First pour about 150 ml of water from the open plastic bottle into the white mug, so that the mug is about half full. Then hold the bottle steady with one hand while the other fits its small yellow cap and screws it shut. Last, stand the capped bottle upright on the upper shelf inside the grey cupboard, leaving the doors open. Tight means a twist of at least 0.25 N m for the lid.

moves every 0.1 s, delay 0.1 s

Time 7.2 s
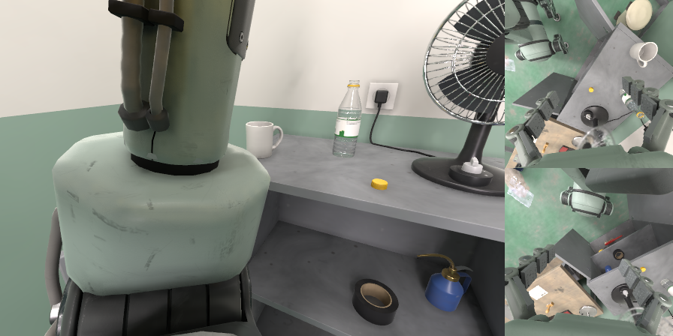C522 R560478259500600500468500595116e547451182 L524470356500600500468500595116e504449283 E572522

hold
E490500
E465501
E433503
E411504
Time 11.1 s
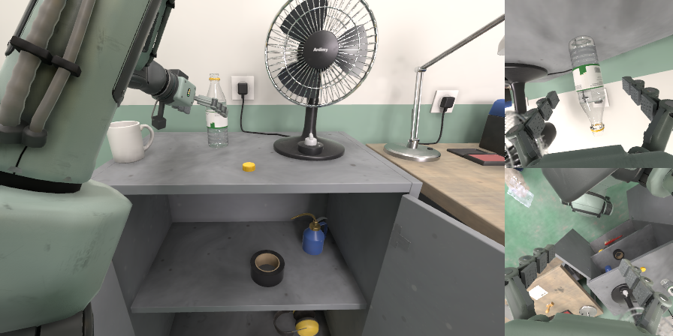C523 R539477282500600500428500569116e563451208 L469529419537547580409500542116e491462308 E544523

L510513521
L509510517501500500500
L506507513
L503504507
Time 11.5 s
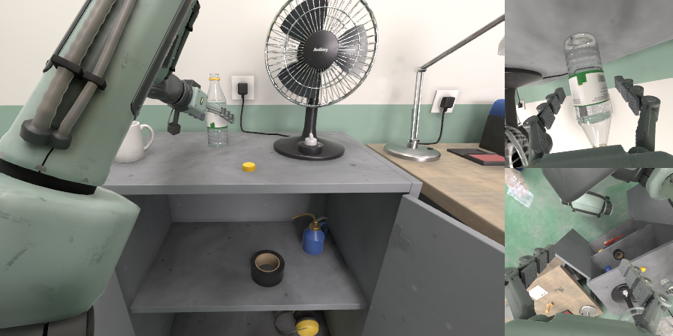C523 R539477282500600500428500569116e563451208 L473534427537547580409500542089e492467315 E544523

hold
hold
L500499499500500500465
hold
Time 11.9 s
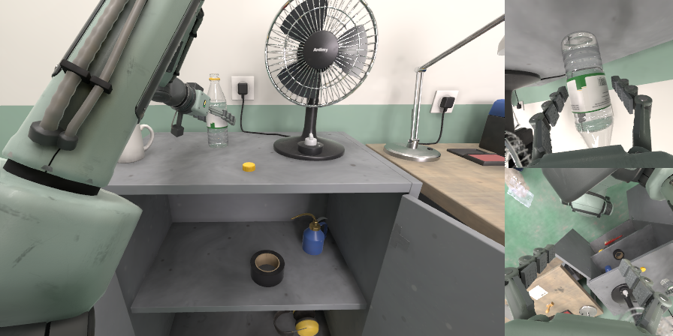C523 R539477282500600500428500569116e563451208 L474535429537547580409500542086e493468317 E544523

L500500500
hold
hold
hold
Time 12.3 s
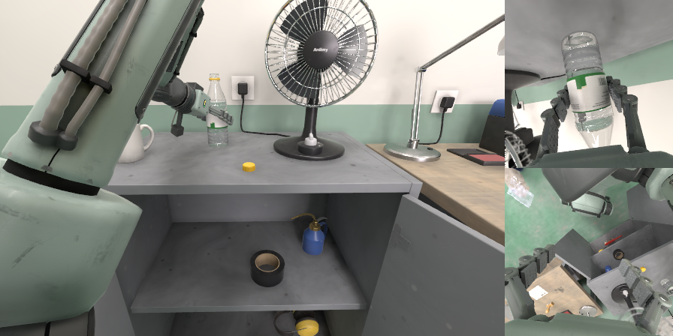C523 R539477282500600500428500569116e563451208 L474535429537547580409500542061e493468316 E544523

hold
hold
hold
hold
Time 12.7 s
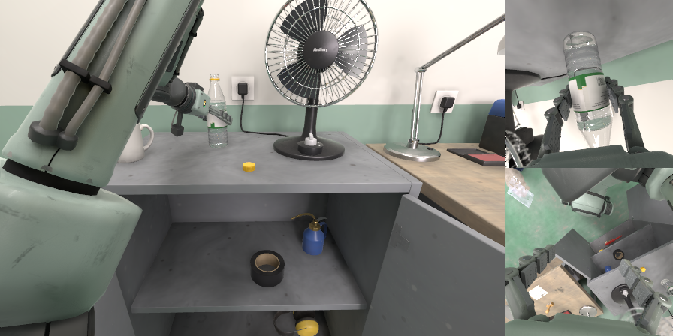C523 R539477282500600500428500569116e563451208 L474535429537547580409500542057e493468316 E544523

L498492497e496494495
L496485493499500499500
L494483488498499492500
L491488482496498486500
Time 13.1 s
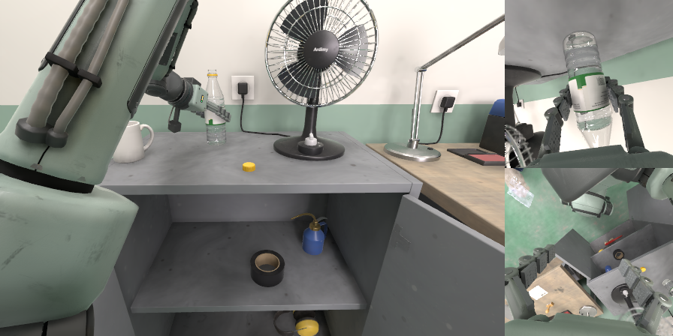C523 R539478282500600500428500569116e563451208 L473531426539547579409505542056e490465313 E544523

L486492477495497482500
L483494473494497480500
L482496470493497479500
L482498470492497479500e483495497
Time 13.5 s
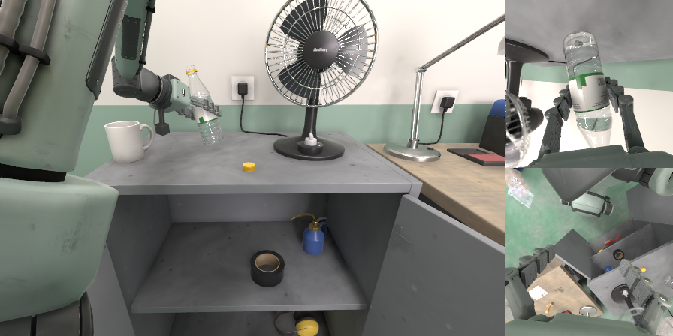C523 R539478282500600500428500569116e563451208 L467529417547542578412531536057e482460310 E544523

L480500471492497479500e495502504
L479502472492497479500e496505510
L478503472492497479500e489504510
L477504473492498480500e484504511
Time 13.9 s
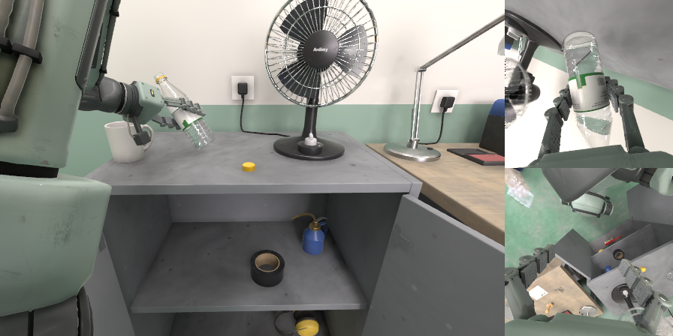C523 R539478282500600500428500569116e563451208 L458530404556535576426561527057e477459310 E544523

L478506475492498480500e481506512
L482507478492498480500e483508514
L489507483492498480500e485509515
L495507488494499481500e481507512
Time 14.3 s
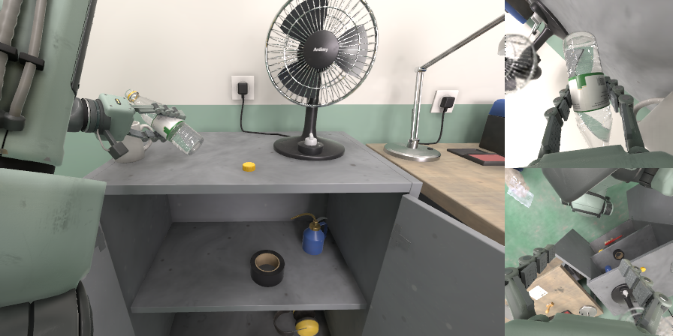C523 R539477282500600500428500569116e563451208 L450533393562526574447584516057e469462315 E544523

L500506493496500485500
L503504497497500489500
L503500499498500494500
L501499500
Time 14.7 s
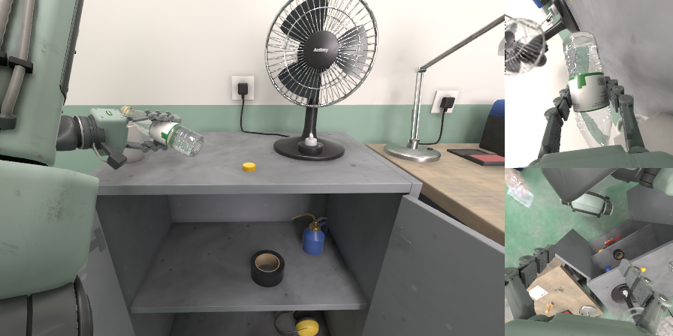C523 R539478282500600500428500569116e563451208 L450535391566516573466594510057e462464319 E544523

hold
hold
hold
hold
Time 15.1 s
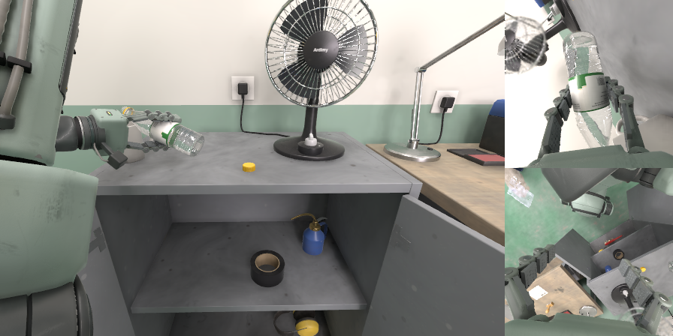C523 R539478282500600500428500569116e563451208 L450535391566517573466594510057e462464319 E544523

hold
hold
hold
hold
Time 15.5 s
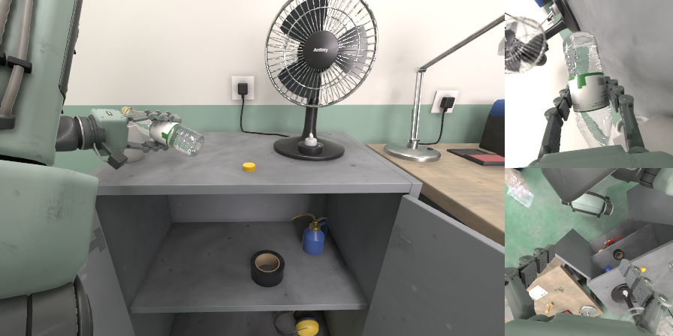C523 R539478282500600500428500569116e563451208 L450535391566517573466594510057e462464319 E544523

hold
hold
L501495499498500494500
L502490499497500489500
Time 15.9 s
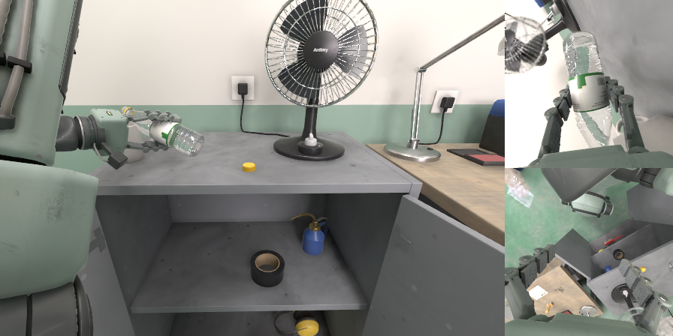C523 R539478282500600500428500569116e563451208 L450535391567516573467594509057e462464319 E544523

L502488499497500488500
L502487499497501488500
L502488499497501490500
L501490499498500492500
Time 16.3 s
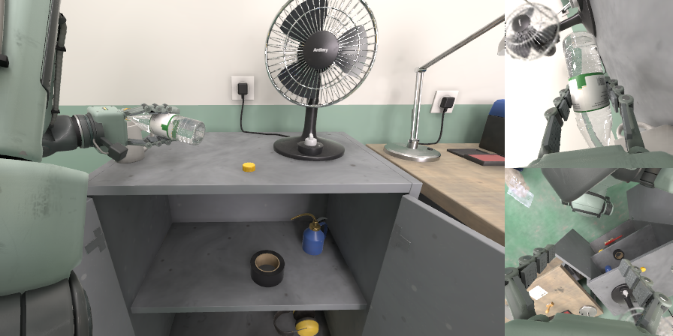C523 R539478282500600500428500569116e563451208 L451530391569507572485599505057e458463317 E544523

L501494499
L500497500499500498500
hold
L500498500
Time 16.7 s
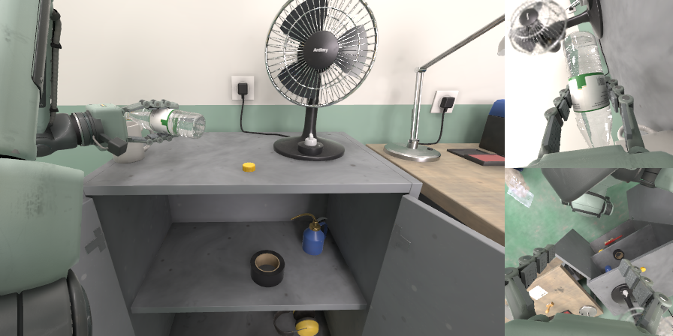C523 R539478282500600500428500569116e563451208 L451528391570505572490600502057e456462315 E544523

hold
L500498500500500499500
hold
L500498500500500499500
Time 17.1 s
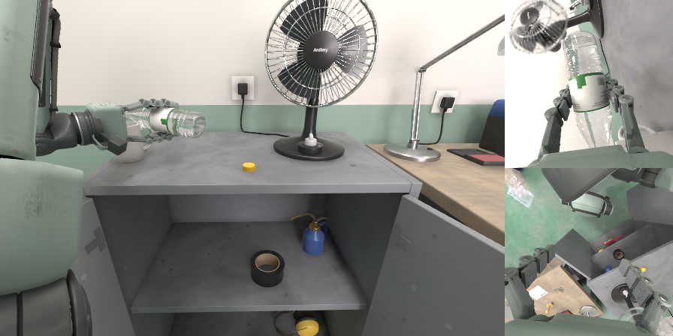C523 R539478282500600500428500569116e563451208 L451528391570504572491600502057e456462315 E544523

hold
hold
L500499499500500499500
L500498499
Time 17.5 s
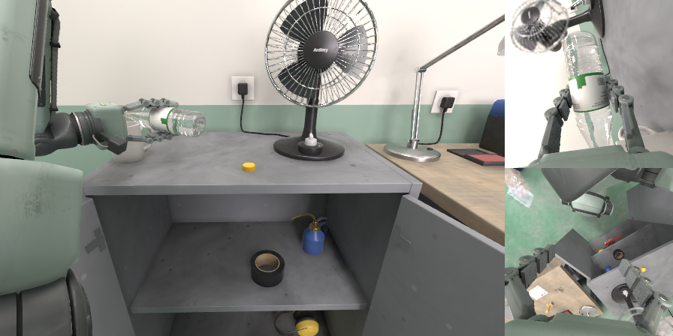C523 R539478282500600500428500569116e563451208 L451528391570504572492600502057e456462315 E544523

hold
L500498500500500499500
hold
hold
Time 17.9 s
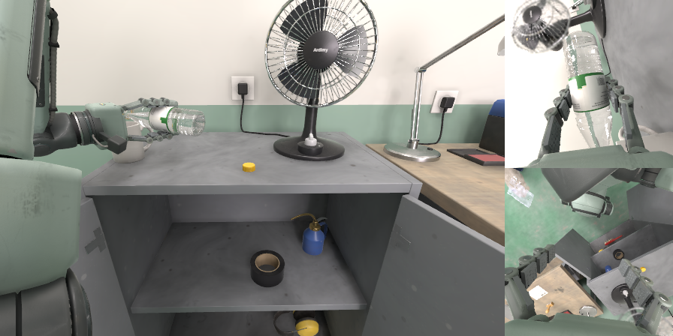C523 R539478282500600500428500569116e563451208 L451527391570503572493600502057e455462315 E544523

L500498500
L500498500499500499500
hold
L500498500
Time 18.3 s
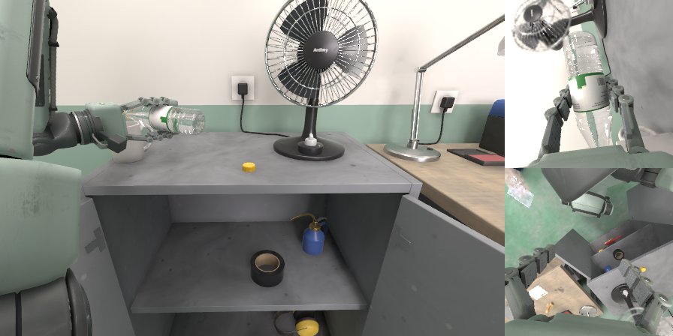C523 R539478282500600500428500569116e563451208 L451527391570503572494600501057e455461315 E544523

L500498500500500499500
hold
hold
L500498499
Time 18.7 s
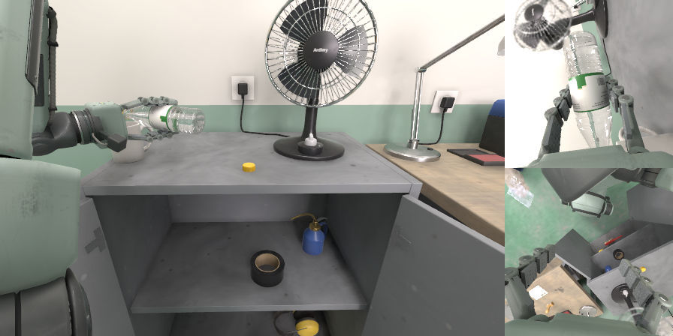C523 R539478282500600500428500569116e563451208 L451527391570503572495600501057e455461314 E544523

L500498499500500499500
L500498500
hold
L500498500500500499500
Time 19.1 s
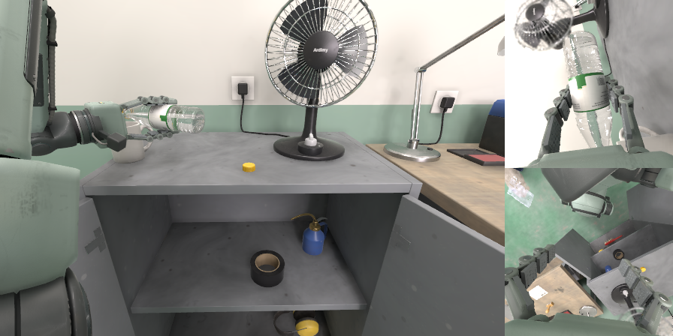C523 R539478282500600500428500569116e563451208 L451526391570502572496600501057e455461314 E544523

hold
hold
hold
hold
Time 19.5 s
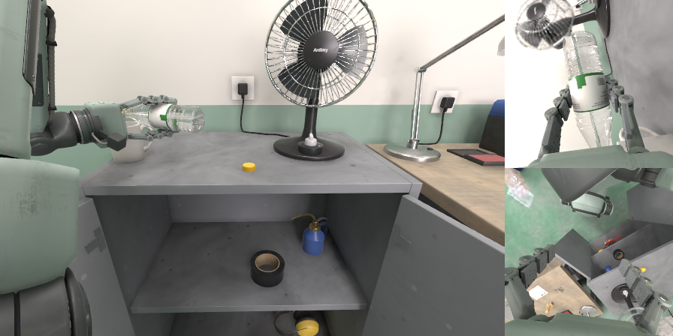C523 R539478282500600500428500569116e563451208 L451526391570501572497600501057e455461314 E544523

hold
hold
L500503500501500503500
L500508500502500508500
